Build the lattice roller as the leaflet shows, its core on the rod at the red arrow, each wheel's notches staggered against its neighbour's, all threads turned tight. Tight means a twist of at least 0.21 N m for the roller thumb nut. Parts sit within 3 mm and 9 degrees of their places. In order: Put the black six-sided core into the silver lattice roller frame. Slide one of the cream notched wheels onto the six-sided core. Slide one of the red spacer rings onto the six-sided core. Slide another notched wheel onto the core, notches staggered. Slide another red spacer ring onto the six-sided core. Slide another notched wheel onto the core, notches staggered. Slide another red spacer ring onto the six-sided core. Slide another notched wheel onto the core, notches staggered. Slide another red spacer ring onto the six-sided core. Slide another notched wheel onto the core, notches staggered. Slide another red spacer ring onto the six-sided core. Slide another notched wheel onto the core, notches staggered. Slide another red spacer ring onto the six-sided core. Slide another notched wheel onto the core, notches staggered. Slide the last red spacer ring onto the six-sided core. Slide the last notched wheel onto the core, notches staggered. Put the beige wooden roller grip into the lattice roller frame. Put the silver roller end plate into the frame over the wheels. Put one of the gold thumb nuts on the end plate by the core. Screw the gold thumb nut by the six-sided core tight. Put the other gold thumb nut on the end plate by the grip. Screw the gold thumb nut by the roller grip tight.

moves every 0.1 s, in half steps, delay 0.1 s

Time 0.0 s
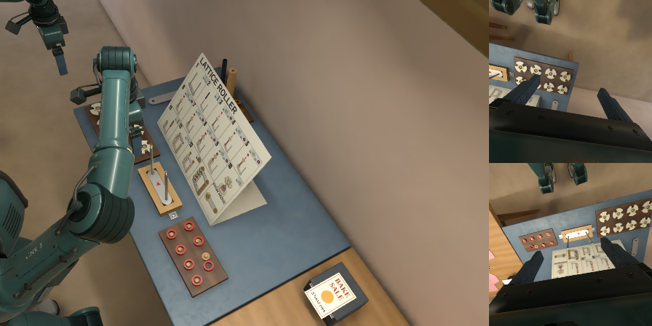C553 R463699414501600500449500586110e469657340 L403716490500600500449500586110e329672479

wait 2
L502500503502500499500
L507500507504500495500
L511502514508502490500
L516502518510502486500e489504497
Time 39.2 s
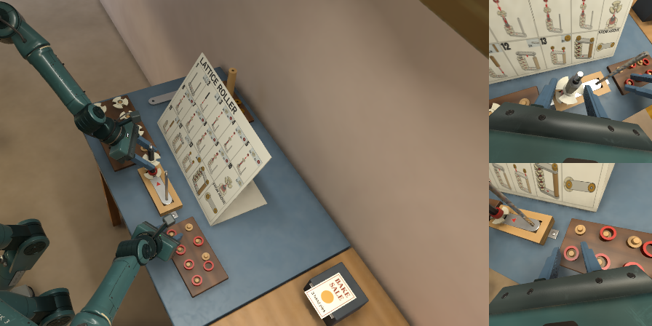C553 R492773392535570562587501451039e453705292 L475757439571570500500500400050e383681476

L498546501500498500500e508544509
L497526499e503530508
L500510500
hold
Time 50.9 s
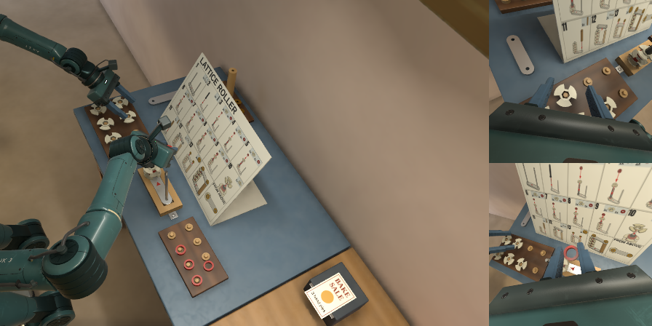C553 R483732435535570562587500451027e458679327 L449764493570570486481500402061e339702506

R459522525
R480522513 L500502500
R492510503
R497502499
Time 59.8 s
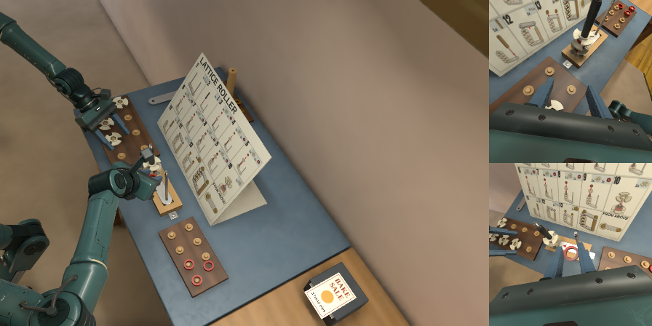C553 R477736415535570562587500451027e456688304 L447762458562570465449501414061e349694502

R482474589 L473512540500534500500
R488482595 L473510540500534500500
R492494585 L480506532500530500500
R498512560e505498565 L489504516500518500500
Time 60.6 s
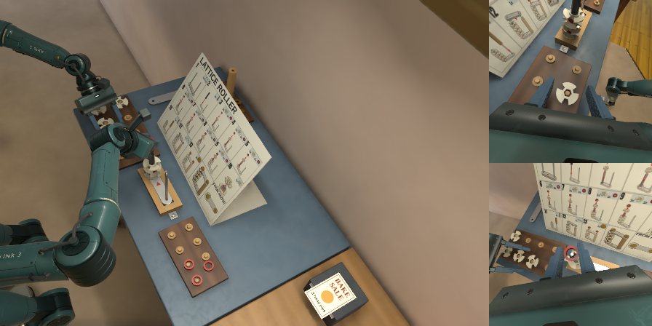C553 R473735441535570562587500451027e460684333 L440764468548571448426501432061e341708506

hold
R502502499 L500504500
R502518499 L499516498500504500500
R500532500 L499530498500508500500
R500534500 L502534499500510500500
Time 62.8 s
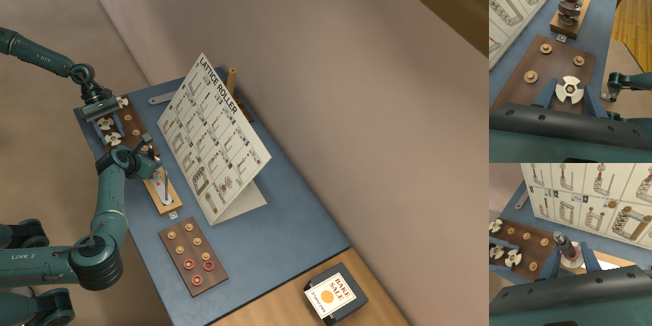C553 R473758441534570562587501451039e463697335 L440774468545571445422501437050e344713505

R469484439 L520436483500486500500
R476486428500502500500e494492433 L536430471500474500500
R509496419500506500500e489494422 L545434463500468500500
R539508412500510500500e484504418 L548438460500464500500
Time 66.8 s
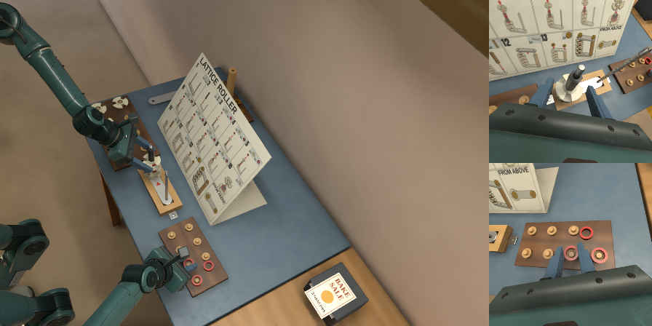C553 R506771371550570551571500430026e445705281 L473756438571570501501500400061e382681478

R470444542 L439476505500504500500e456474527
R460442558 L455454514498512501500e447456521
R454444566 L472434527498520501500e436458526
R452444570 L480430543501528502500e423482543
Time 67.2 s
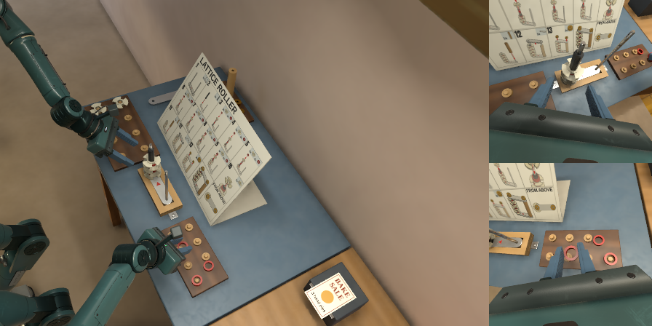C553 R500758379550570551571500430026e447702282 L460750440571570497497500400061e371675484

R452446567 L479446558501530502500e421502547
R452446567e526464550 L471476567499528498500e421528554
R453446569 L460510572499522498500e424552556
R457450574 L456538572500516500500
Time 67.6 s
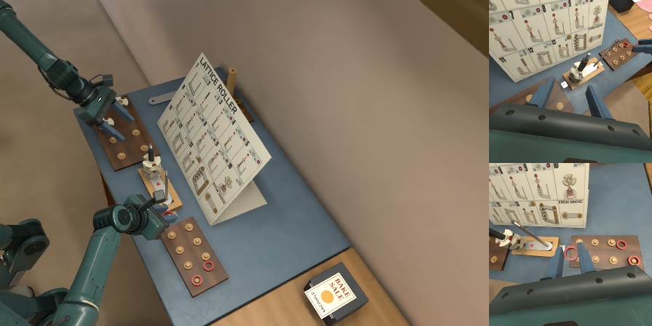C553 R489746394550570551571500430026e452696292 L455738452569570483476500403061e354675495

R460454579 L455554568502512499500
R465460583501500502500 L455560564502510499500
R470468587e517464588 L454558562501508502500
R474476591 L454558562501508502500
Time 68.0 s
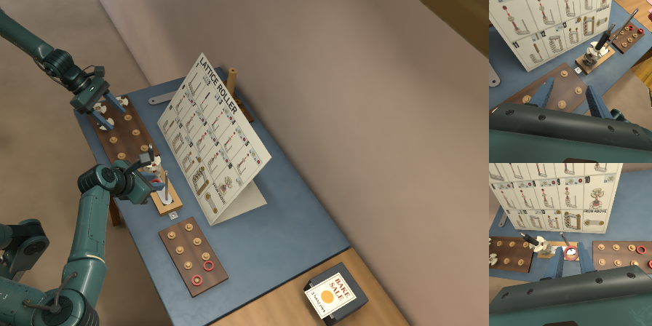C553 R479736411550570551571500430026e458688308 L444749468568570477467501406061e339687503

R480480593 L455556561500508500500
R484488592 L463550554500508500500
R489500585 L470540542500506500500
R493514561e498500565 L483522522
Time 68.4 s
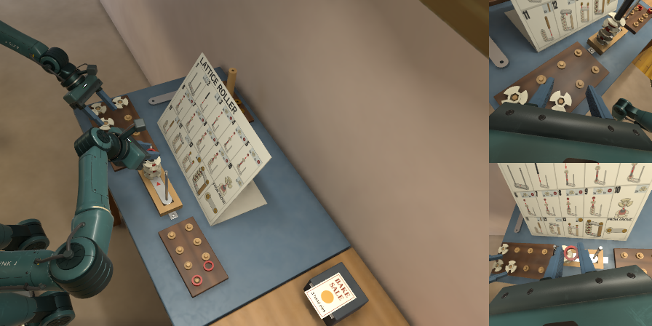C553 R475732429550570551571500430026e460684330 L435760479566570474462501407061e328699506

R496522535
R500514514
hold
hold
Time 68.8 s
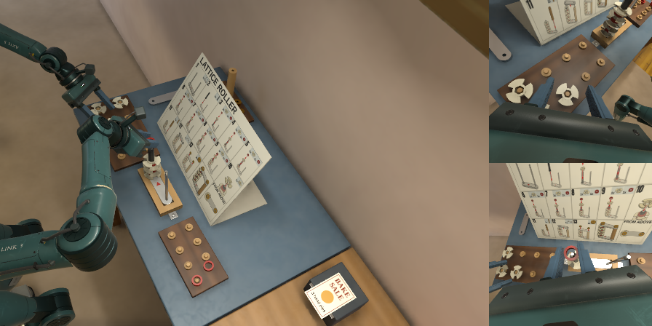C553 R473735441550570551571501430026e459684340 L432764484566570472461501408061e325701506

R499504498 L500504500500502500500
R501516497 L499516498500504500500
R501530497 L497528499500504500500
R500532500 L498534501500504500500
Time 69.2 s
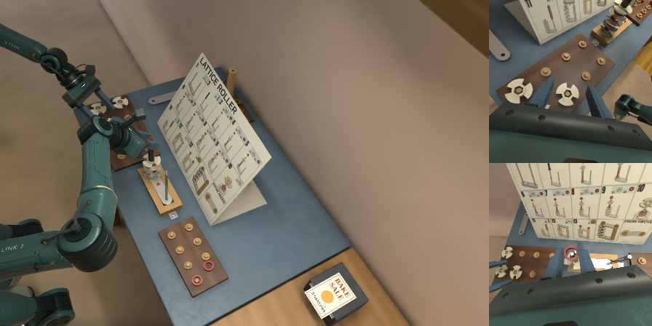C553 R473736440550570551571501430026e460685339 L432766484565570472459501409061e326702506

R500528500 L498534501500504500500
R500524500 L499528498
R500526500 L499522498
R500540500 L500512500
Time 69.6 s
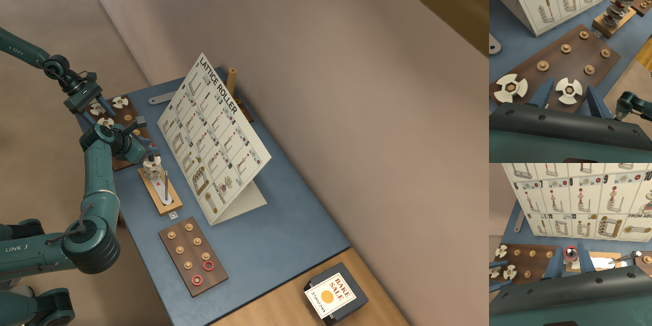C553 R473743440550570551571501430026e461689340 L432773484564570470457501410061e327705507

R500550500
R500546500e503518508
R500532500
R500514500
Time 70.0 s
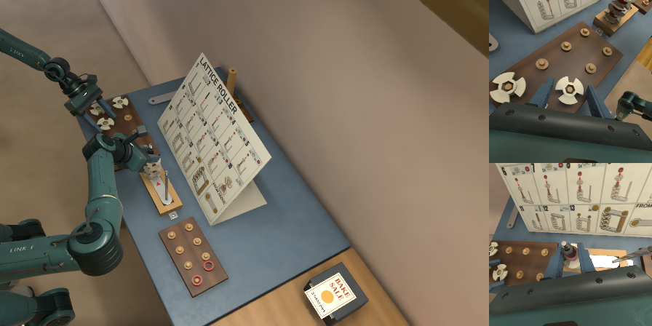C553 R473752440549570551571501430026e461693341 L432774484564570470457501410061e328706507

hold
hold
R500502500500500500513 L500502500500500500460
L500502500500500500460
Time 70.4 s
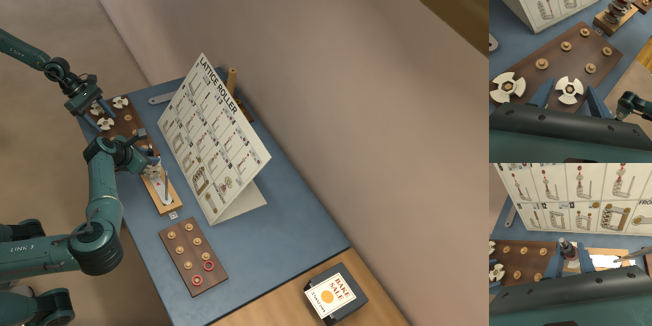C553 R473754440549570551571501430026e462694342 L432774484564570470457501410061e328706507

R500500500 L500500500500500500460
L500500500500500500460
R496498498 L500496500500500500490
R483494484 L500476500500500500490e497486499
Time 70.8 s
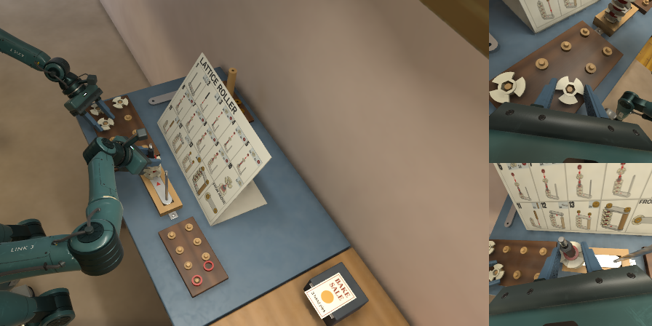C553 R473754440549570551571501430039e462694342 L432774484564570470457501410051e328706507

R468488468 L505456497500500500490e499472498
R458486455 L521446477500494500500e517460497
R461488449498498501500 L541446456501488502500e539456495
R492494439498492501500 L555446445501484502500e556458491
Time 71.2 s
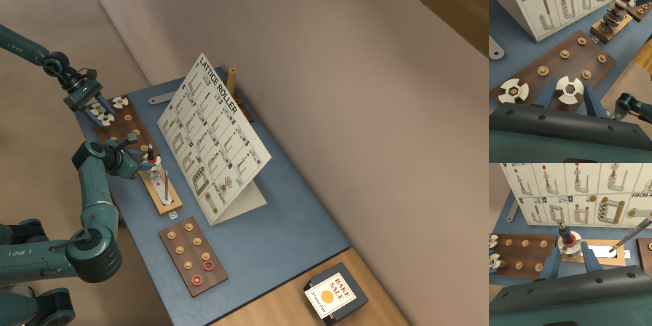C553 R467752434550570552572501430039e462693337 L434766481565570471459501409050e329700506

R528506431500488500500 L560448437500482500500
R551514431500484500500 L560450434499480498500
R561516431500482500500e484510399 L563450435499480498500
R565516431500482500500e478506408 L563448435500480500500
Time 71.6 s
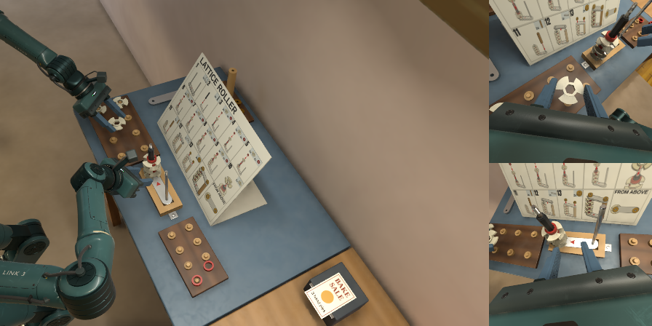C553 R471753420545570555577500436039e461694318 L447755468568570480471501404050e343690503

R564516432500484500500e475506419 L561448436500480500500
R564518432500484500500e474504431 L561448436499480498500
R565518431500482500500e474502443 L561450436499480498500
R566516433500482500500e475512445 L560450437500480500500
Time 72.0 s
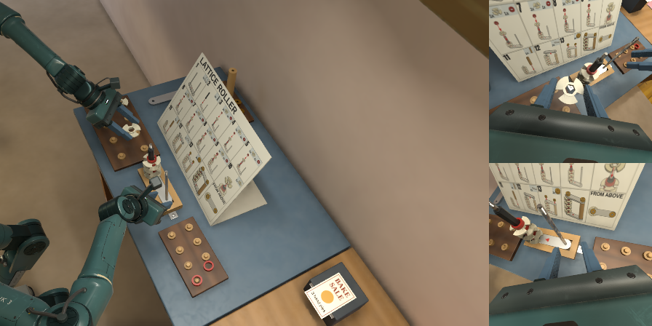C553 R485756405537570561585501447039e456695300 L461743453571570490485501401050e360682495

R565516431499482498500e479520454 L557454441500482500500
R564518432497482499500e483528466 L546478453500486500500
R563516435498482501500e488542472 L530502469500490500500
R562516433500482500500e488538477 L514508484
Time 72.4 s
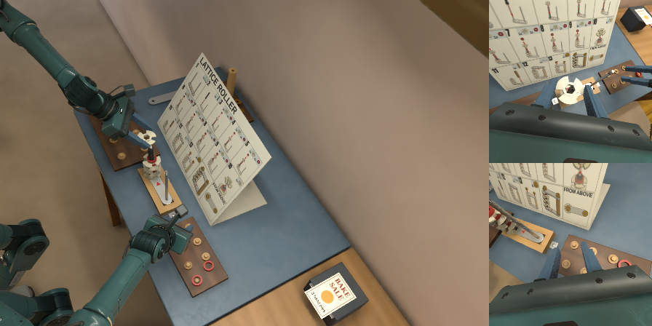C553 R500760390529570565591500459039e452699290 L473735440571570499498500400050e374677483

R561516431499482498500
R556514439499482498500 L500500500
R550512448500484500500
R529508470
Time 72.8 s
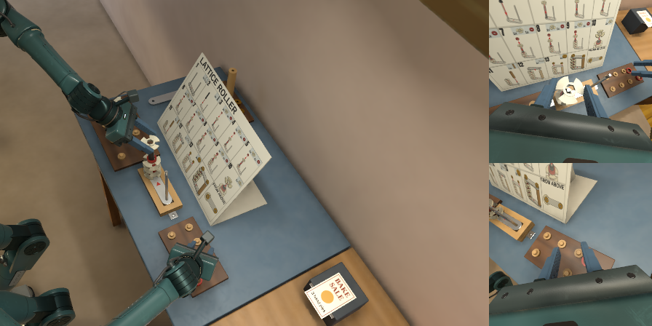C553 R514763375520570568596500471039e450706287 L475735439571570500500500400050e377677481

R509502492
R500500500
hold
hold
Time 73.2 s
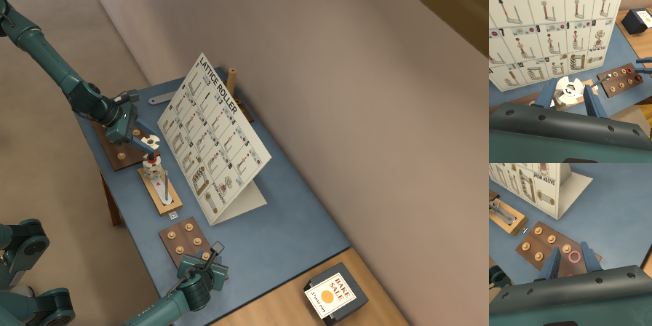C553 R518764371518570569597500475039e451708288 L475735439571570500500500400050e377677481

hold
R500516500 L499516503500494500500
R502532499 L499530503499490498500
R503536501 L500532500
R501534502 L500526500
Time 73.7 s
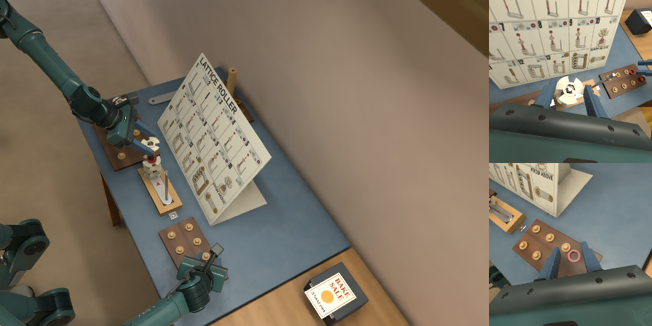C553 R519768371518570569597500475039e451709289 L475739439571570503504500400050e378679481

R500528500 L500522500
R501522497 L500522500
R500512500 L500534500500504500500
R500504500 L500544500500506500500
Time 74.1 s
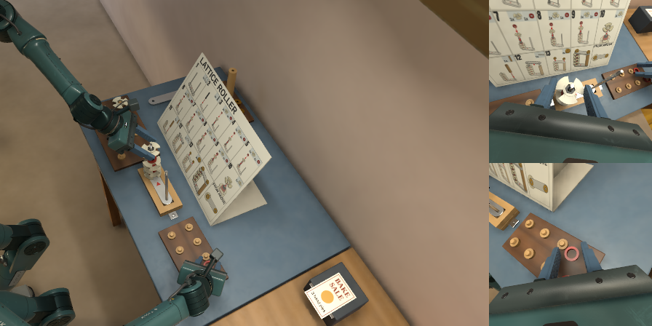C553 R519774371518570569597500475039e452712290 L475744439572570503505500400050e379682481

L498538501500504500500e507518503
L500526500e504508500
L499514498500502500500
hold
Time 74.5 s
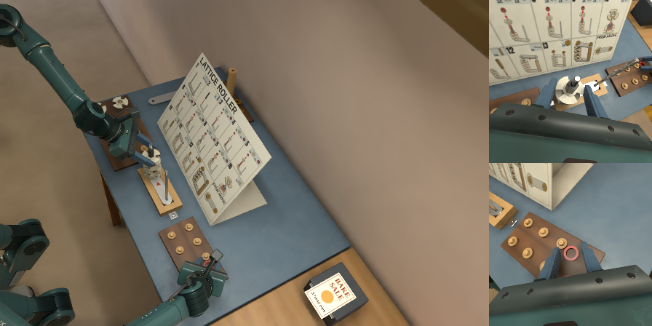C553 R519775371518570569597500475039e452712290 L475752439572570501501500400050e381686482

hold
hold
R500500500500500500461 L500500500500500500511
hold
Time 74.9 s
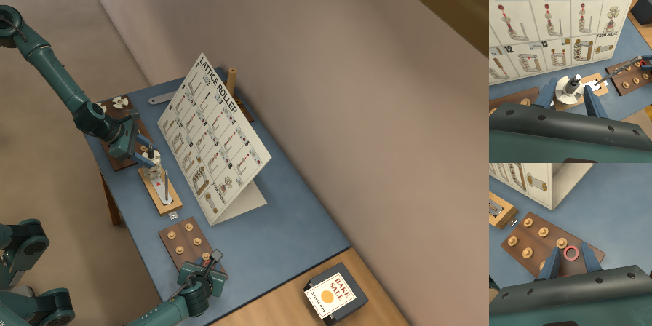C553 R519775371518570569597500475039e452712290 L475753439572570500501500400050e381687482

hold
hold
hold
hold
R500488500 L488496500
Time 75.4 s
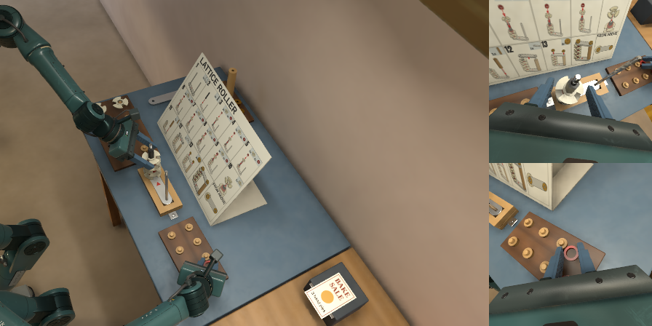C553 R519775371518570569597500475027e452712290 L475753439572570500501500400061e381687482

R499464503 L467492500
R489444516 L447488502
R475436539 L436486502
R463436558500502500500 L435490517e454484531
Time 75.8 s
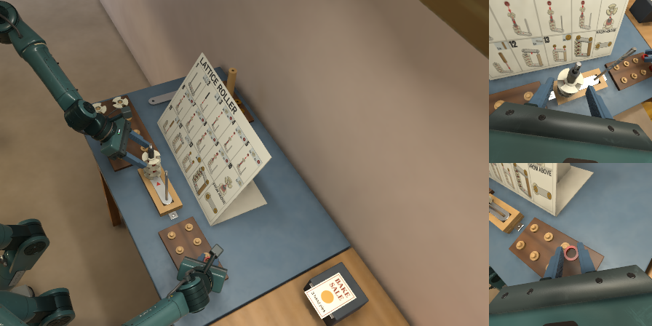C553 R518768373518570569597500475027e452709289 L468751439572570500501500400061e377685485

R457436567500504500500 L438500541
R455434571500504500500e507458515 L444512561
R454434573500504500500 L450518576
R454436573500504500500 L454522581e424512540
